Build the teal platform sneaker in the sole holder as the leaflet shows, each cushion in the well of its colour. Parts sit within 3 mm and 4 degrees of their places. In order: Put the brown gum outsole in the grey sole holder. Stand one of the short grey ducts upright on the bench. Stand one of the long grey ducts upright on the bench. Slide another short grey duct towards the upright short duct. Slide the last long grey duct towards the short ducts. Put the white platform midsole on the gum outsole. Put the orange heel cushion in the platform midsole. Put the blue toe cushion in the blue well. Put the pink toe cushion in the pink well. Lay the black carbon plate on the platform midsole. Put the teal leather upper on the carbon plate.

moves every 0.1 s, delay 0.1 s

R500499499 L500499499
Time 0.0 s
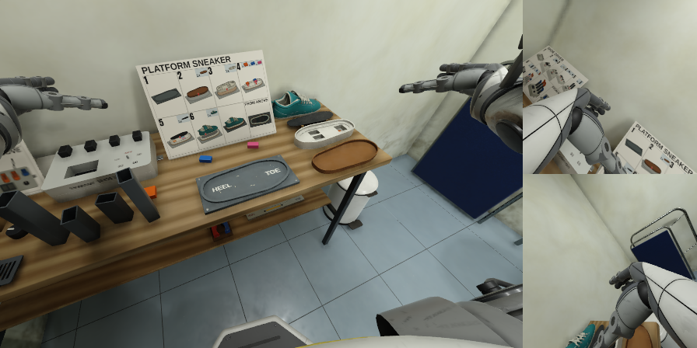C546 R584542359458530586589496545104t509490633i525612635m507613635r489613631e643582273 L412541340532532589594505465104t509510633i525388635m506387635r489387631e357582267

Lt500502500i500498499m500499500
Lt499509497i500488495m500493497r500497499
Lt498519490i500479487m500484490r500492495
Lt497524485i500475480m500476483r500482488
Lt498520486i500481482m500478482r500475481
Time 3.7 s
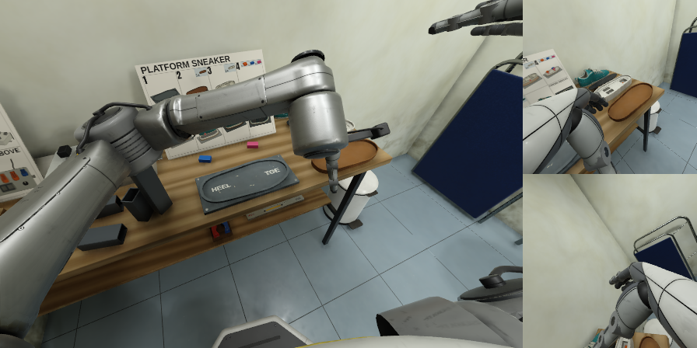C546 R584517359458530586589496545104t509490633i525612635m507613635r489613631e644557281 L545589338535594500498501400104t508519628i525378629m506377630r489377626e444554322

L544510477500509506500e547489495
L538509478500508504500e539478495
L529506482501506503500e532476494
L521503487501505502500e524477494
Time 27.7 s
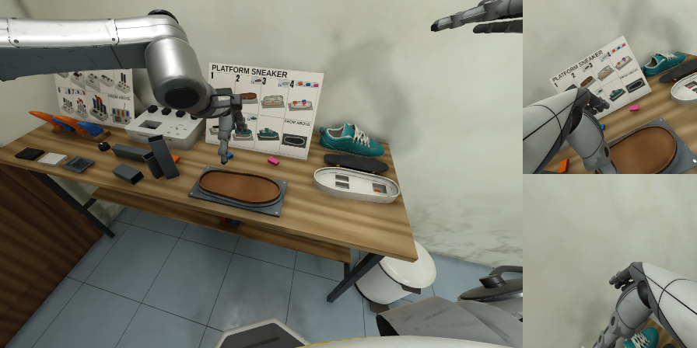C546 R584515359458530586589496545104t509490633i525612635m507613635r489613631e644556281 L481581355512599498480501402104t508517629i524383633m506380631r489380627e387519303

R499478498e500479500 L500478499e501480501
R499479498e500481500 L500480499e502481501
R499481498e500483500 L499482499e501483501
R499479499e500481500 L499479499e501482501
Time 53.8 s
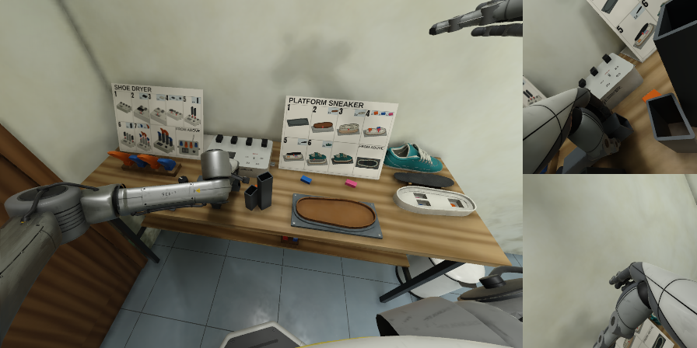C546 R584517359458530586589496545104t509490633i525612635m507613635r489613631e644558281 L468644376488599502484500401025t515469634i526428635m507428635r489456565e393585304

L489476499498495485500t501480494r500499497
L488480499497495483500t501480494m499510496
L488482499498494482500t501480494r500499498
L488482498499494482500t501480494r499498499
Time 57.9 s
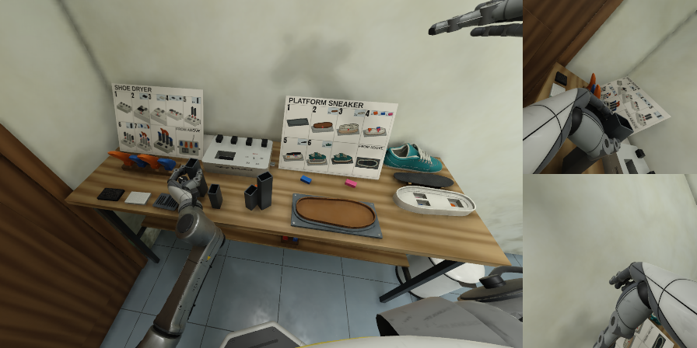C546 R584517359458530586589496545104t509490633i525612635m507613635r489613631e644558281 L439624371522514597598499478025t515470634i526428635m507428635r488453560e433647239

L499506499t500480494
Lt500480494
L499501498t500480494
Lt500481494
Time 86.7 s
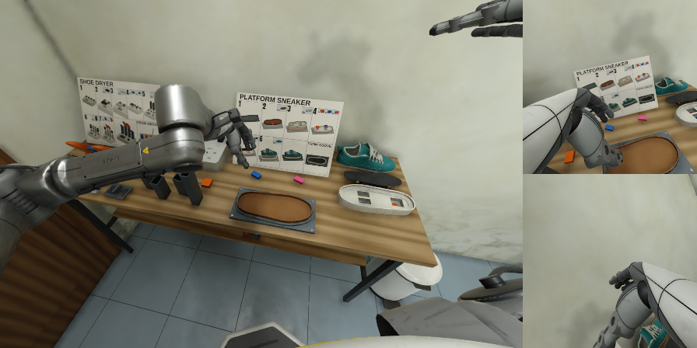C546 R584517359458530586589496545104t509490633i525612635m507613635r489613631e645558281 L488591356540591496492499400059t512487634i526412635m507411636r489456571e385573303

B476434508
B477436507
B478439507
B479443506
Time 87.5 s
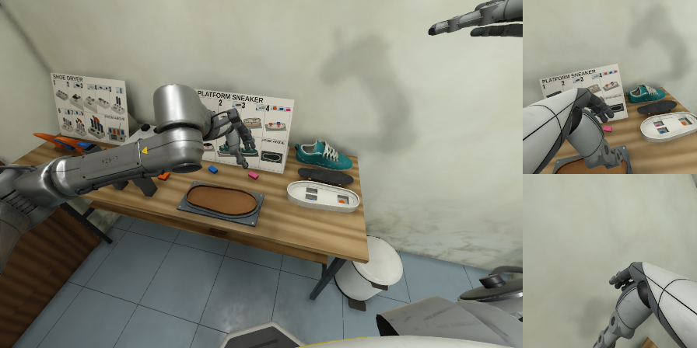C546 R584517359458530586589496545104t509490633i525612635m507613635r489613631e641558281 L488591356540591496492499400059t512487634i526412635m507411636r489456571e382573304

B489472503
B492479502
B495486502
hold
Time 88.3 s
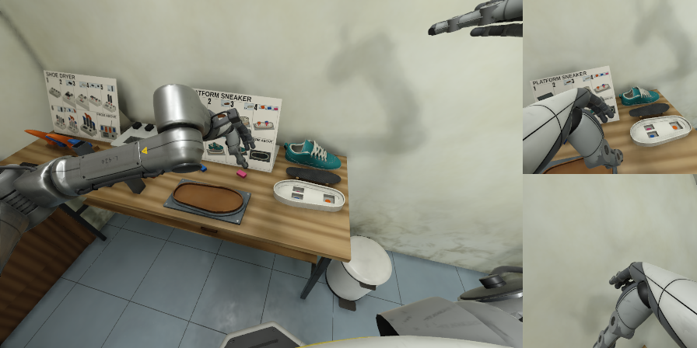C546 R584517359458530586589496545104t509490633i525612635m507613635r489613631e645558281 L488591356541591496492499400059t512487634i526412635m507411636r489456571e385573303

hold
Lt500502501i499497501m499504499
Lt499508501i497489501m498522489
Lt497516501i494485501m499537468
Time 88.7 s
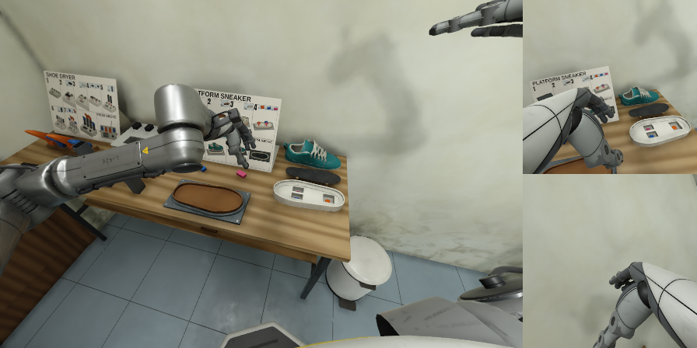C546 R584517359458530586589496545104t509490633i525612635m507613635r489613631e644558281 L488591356540591496492499400061t512490635i525407636m506419633r489456571e385573303

Lt497519499i494481498m500534457
Lt498515498i494487498m502518459
Li496493498m501506480
L499499499m501502492
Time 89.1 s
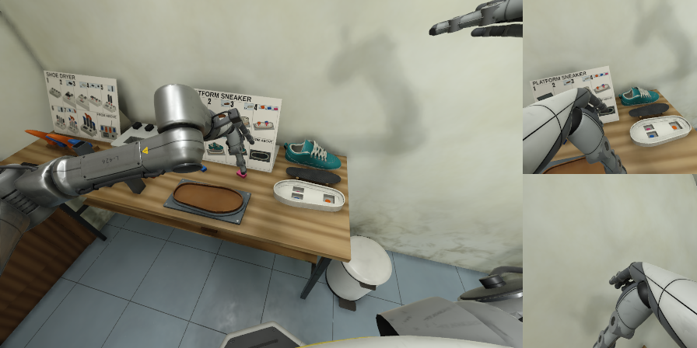C546 R584517359458530586589496545104t509490633i525612635m507613635r489613631e644558281 L488591356540591496492499400073t509510633i517388634m507453584r489456571e385573303

Lm500500496
hold
Rt500497499i500505498m500502499
Rt499488495i500515492m500510495r500505497
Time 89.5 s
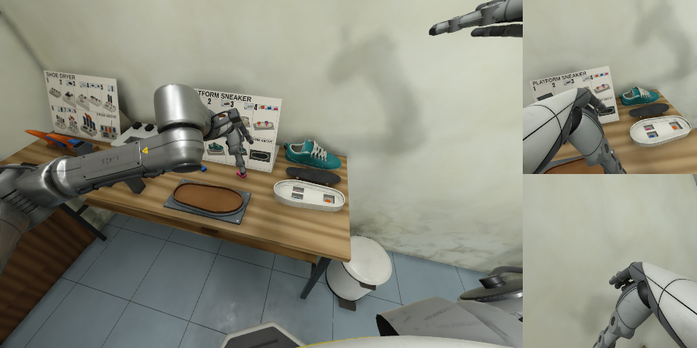C546 R584517359458530586589496545104t509490633i525612635m507613635r489613631e644558281 L488591356540591496492499400074t509510633i516388634m507453581r489456571e385573303

Rt498479489i500521487m500516490r500515491
Rt497476485i500523483m500523484r500522485
Rt498482488i500520483m500520483r500522483
Rt499486490i500509490r500513489
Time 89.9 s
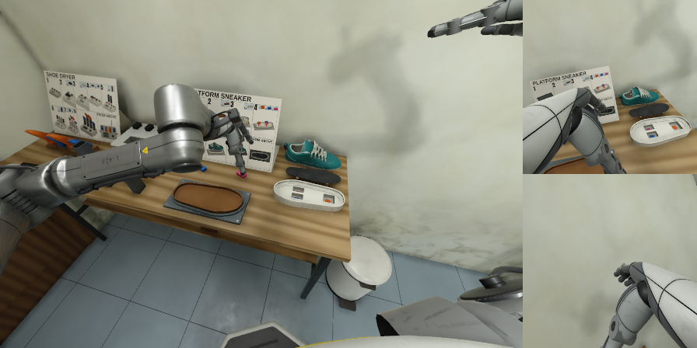C546 R584517359458530586589496545104t507477626i525636620m507633622r489631620e644558281 L488591356540591496492499400074t509510633i516388634m507453580r489456571e385573303

Ri500503495m500506493r500507493
Rr500504495
hold
Rr500502498
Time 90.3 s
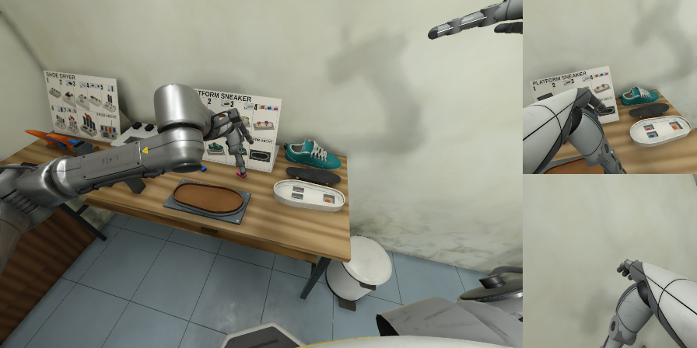C546 R584517359458530586589496545104t506463618i525642612m507642613r488642609e644558281 L488591356540591496492499400074t509510633i516388634m507453580r489456571e385573303

Rt500499498
R498499499i500498502m500499502r500499501 L498500499t501496501i500501501
R496505504498499498500t500502501i500495505m500495505r500495505 L489502502t501493501i500505501
R494514511494497496500t501507505i500492508m500492508r500492508 L478505507t502490501i500508501
R492524518491495495500t501508508i500490509m500490509r500490510 L466508512501500501500t502490500i500509501
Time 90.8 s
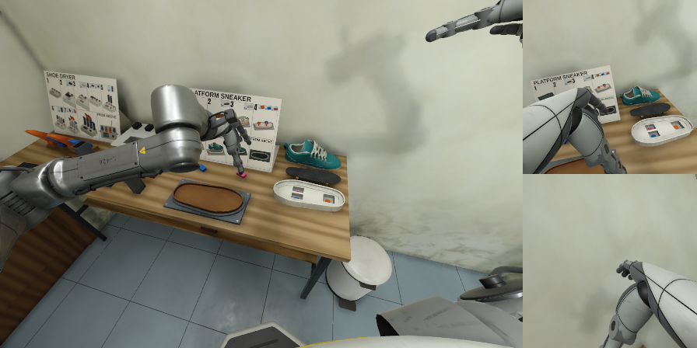C546 R583521361457535583588495547104t506463617i525638617m507638617r489639613e644557281 L483592357540591496493499400064t510503634i516393635m507453580r489456571e382574301

R491532524488494493500t501512509i500489509m500489509r500489509 L458510516502501502500t502490500i500510500
R490536526486493492500t501510507i500489509m500489509r500489509 L453510518503501504500t502490500i500510500
R489538525486492491500t501511505i500489508m500489508r500489508 L451509518504501506500t502490500i500510500
R489538522487492490500t501508504i500494504m500495504r500495504 L450508518505501507500t502491500i500510500
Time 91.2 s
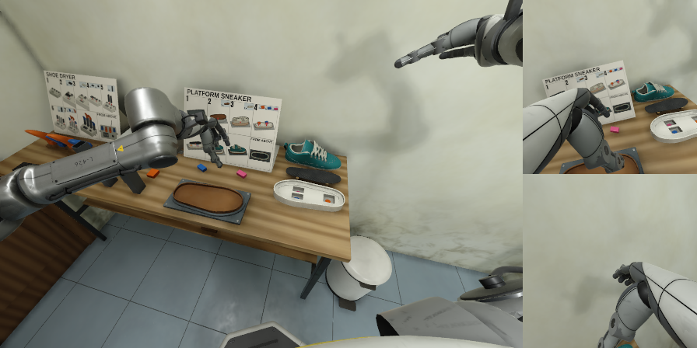C546 R580535371454552572583496555104t507475626i525626627m507626627r489627623e645554281 L467596364536593498491502400047t512492634i516405636m507453580r489456571e374574294

R487537519487492489500i500495503m500495503r500495503e496479509 L450507518507502508500t500494500i500506500m500500499
R485535516487492488500t500503500e494477513 L449506518509502510500t500501500i500499500m500500499e482492482
R484534514488492487500t499493497i500497502e492483519 L450505518510501511500t500499500i500501500m500501500e484493483
R484533511489492487500t499505502i500492503m500495501e489498526 L450503518512501512500t500496500i500507500m500501500
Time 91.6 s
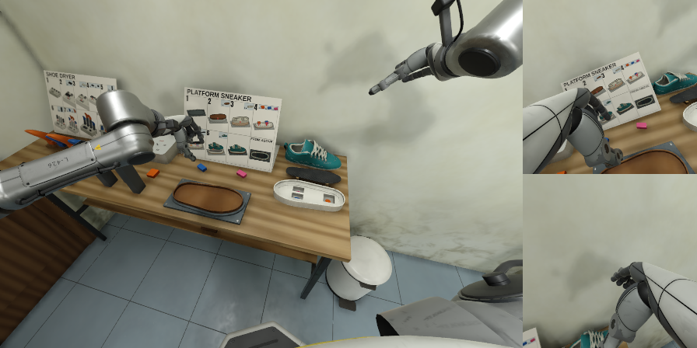C546 R574552379457572555575494566104t508482629i525620631m507620632r489621627e643546284 L445600373523597508487511401039t512487634i516410636m507453580r489456571e365571286

R483533510489492487500t500499499i500499500m500499500 L451504518513501513500t501483498i502520497m500500498r500500498
R481533508490492486500t500500499 L451505518512500514500t500501500i500500499m500499500r500500501
R479532506491491485500t500498498 L450506518511500514500t499503500i499494500r500500501
R478532504491492485500t500503501i500501500 L451509518509500514500r500500501
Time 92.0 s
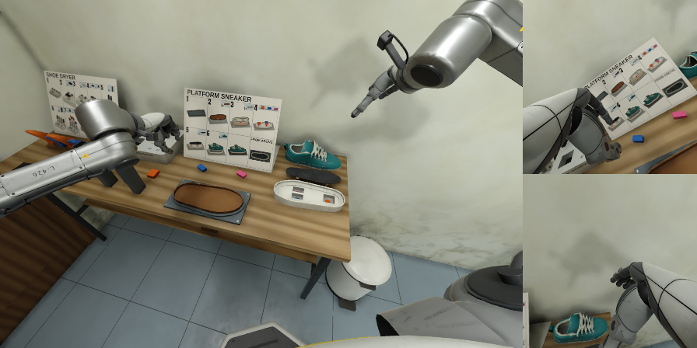C546 R566570383470588536563491577104t508480628i525618631m507618632r489620627e636550300 L421603383502596526482526405031t513482634i517417635m507453580r489457571e359570277

R478533502492493485500t500514504i500494502m500497501 L452513518505499514500t500503500
R478535501492493485500t500501500i500501500m500501500 L454517518501499515500t500501500
R479538500492492485500t500498500i500502499 L455520519498500515500
R479541498491493485500t499495499 L459523518495501515500e506492513
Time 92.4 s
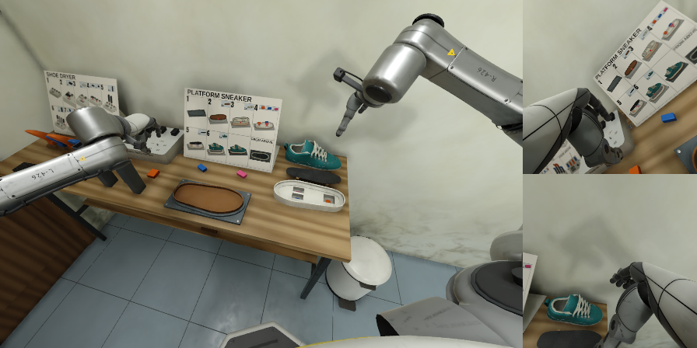C546 R559583384486596523554488583104t509487630i525617632m507618632r489620627e630555310 L402609391484594529477525406035t513484634i516414635m507453580r489456571e358570276

R478543495491493485500 L463525517492501515500
R478546492491494485500 L469523514491501514500
R479548490491494486500e473507524 L476519510491501512500
R480548487491495487500e473496524 L484514506493501509500
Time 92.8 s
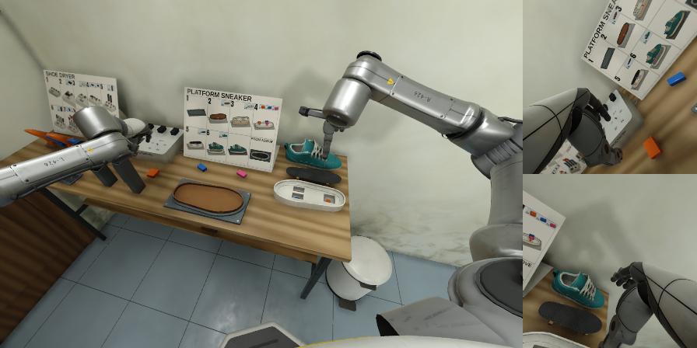C546 R549606380509599507541490591104t508484629i525619631m507619632r489620627e617563322 L385620398463591517471506404035t513485634i516414635m507453580r489456571e363566283

R481547484491495488500e474493523 L490510504495501506500
R483547482491495489500e473499521 L495505502
R484547483491496490500e469503521
R486542484492496491500e468501520
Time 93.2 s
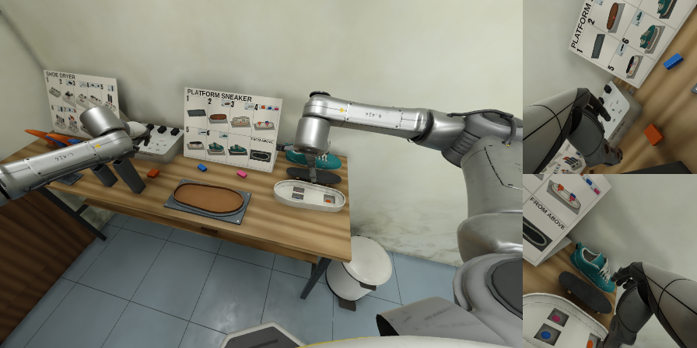C546 R544624374524597497534495594104t508484629i525619631m507619632r489620627e608562330 L382623399458590513470500405035t513485634i516414635m507453580r489456571e365566286

R488535487494496492500e472504516
R491526489495497494500e477504512
R494519492496498496500e481502509
R497509495498499498500e488498506
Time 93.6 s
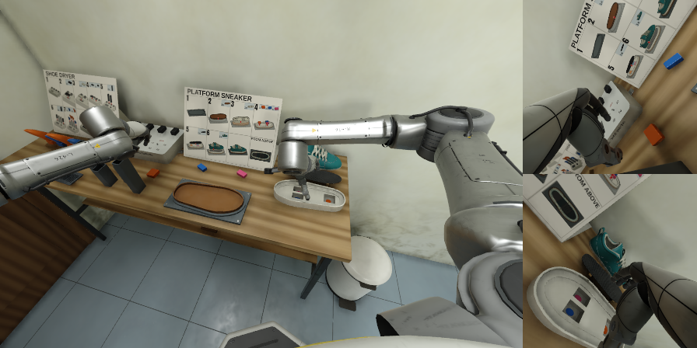C546 R539638369535593490529499596104t508484629i525619631m507619632r489620627e597563336 L382623399458590513470500405035t513485634i516414635m507453580r489456571e365566286

R499502498
hold
R500499499
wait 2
L501498499
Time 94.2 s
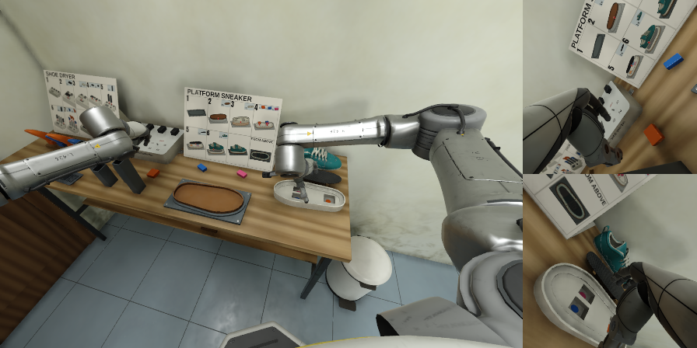C546 R539640368536593489529500596104t508484629i525619631m507619632r489620627e594562338 L382623399458590513470500405035t513485634i516414635m507453580r489456571e365566286

R501500500
hold
L501499499
hold
hold
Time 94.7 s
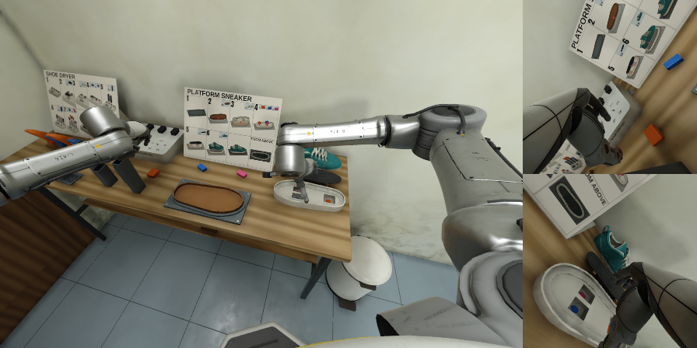C546 R539640369536593489529500596104t508484629i525619631m507619632r489620627e594562338 L382623399458590513470500405035t513485634i516414635m507453580r489456571e365566286

R500507498t500502502i500497502m500497502r500497502
R500516498t500505502i500497501m500498501
R501520499t500502501i500499501r500499501
R501519500t500501500i500499500m500499500r500499500
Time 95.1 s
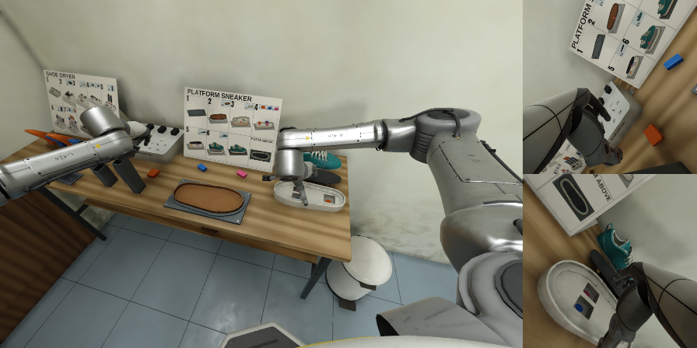C546 R539646368536593489529500596104t508487631i525616632m507617633r489618629e594565338 L382623399458590513470500405035t513485634i516414635m507453580r489456571e365566286

R500516499
R500512498
hold
R501500499501501500500
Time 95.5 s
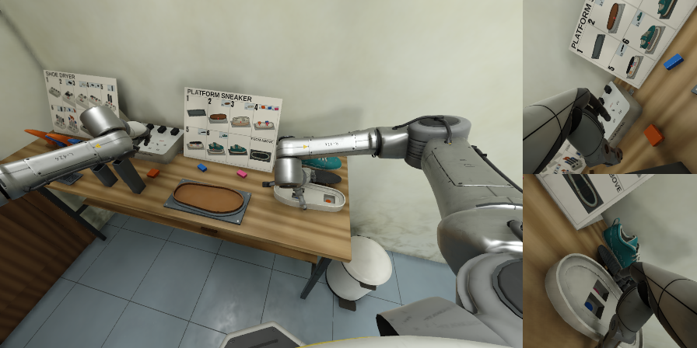C546 R539652368536593489529500596104t508486631i525616632m507617633r489617629e593568338 L382623399458590513470500405035t513485634i516414635m507453580r489456571e365566286

hold
R500499499500500500500
Rt500501501i500501500m500499501r500499501
Rt500504502i500497502m500496502r500496502
Rt501505502m500495502
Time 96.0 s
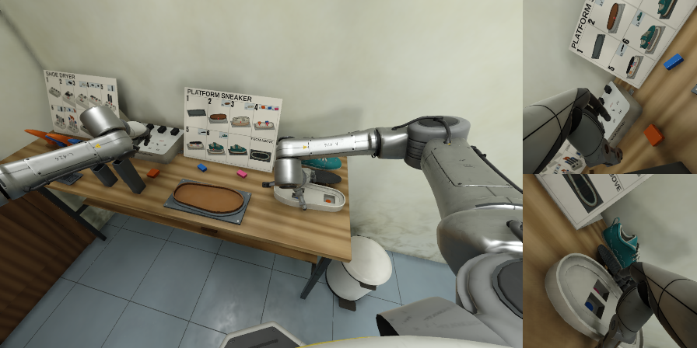C546 R539652368536593489529500596104t508486631i525616632m507616633r489617629e592568338 L382623399458590513470500405035t513485634i516414635m507453580r489456571e365566286

Rt501506502i500495503m500495502r500495501
Ri500501500m500496501r500496501
Rt500498499m500495500r500495500
Rr500494500
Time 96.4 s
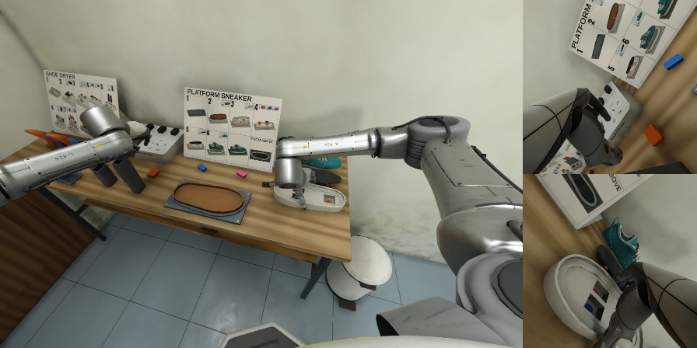C546 R539651368536593489529500596104t509490633i525615634m506611636r489611631e592568338 L382623399458590513470500405035t513485634i516414635m507453580r489456571e365566286

Rt500499500i500499500m500496500r500495500
Rm500495500r500494500
Rm500495500r500494500
Rm500495500r500494500
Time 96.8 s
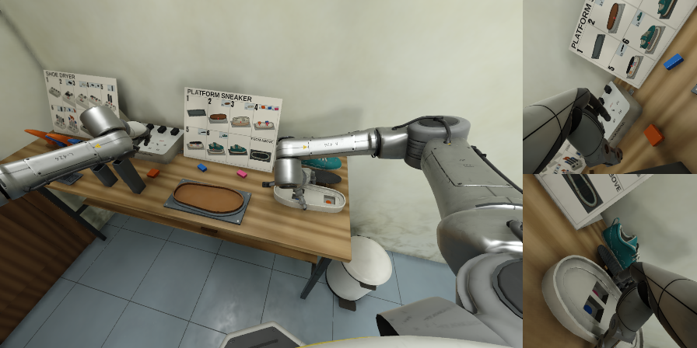C546 R539651368536593489529500596104t508486632i525613635m506605635r489604631e592568338 L382623399458590513470500405035t513485634i516414635m507453580r489456571e365566286

Rt501509503i500498501m501500500r500501500
Rt501517504i500495501m500499500
Rt501524505i500492502m500497500
R501499500t500521504i500491502m500494500r500496501
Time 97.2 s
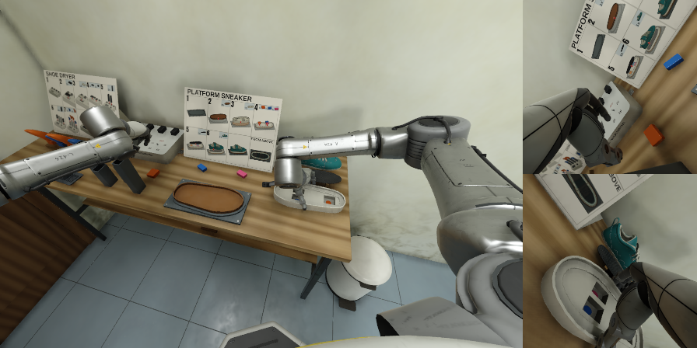C546 R539651368536593489529500596103t509489633i525611635m507606635r489605631e592568338 L382623399458590513470500405035t513485634i516414635m507453580r489456571e365566286

R501492500t500518503m500491500r500494501
R500483499t499517503
R497478498500503500500t499517503
R493478498500507500500t499517503e490491506
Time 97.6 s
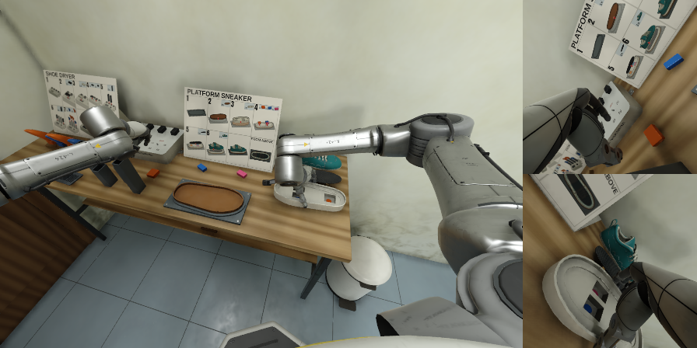C546 R539648368536593489529500596101t509490633i525609635m507606635r489605631e593566338 L382623399458590513470500405035t513485634i516414635m507453580r489456571e365566286

R488484499500512500500t499517503i500494502e478489511
R484490500499516500500t499517503e471491513
R483494500498519501500t499517503i500493502e468490513
R483495500498519501500t499518503m499493500e470491511
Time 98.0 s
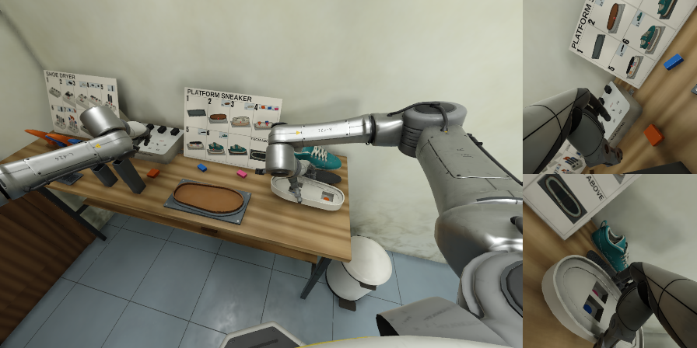C546 R534642368533593483545501589102t509490633i525611635m507605635r489604631e586562342 L382623399458590513470500405035t513485634i516414635m507453580r489456571e365566286

R482495500498519502500t499518503e469489510
R482496499498518502500t499518504e469487509
R483497499498518502500t499518504e472489507
R483496499498519502500t499518504e472490506
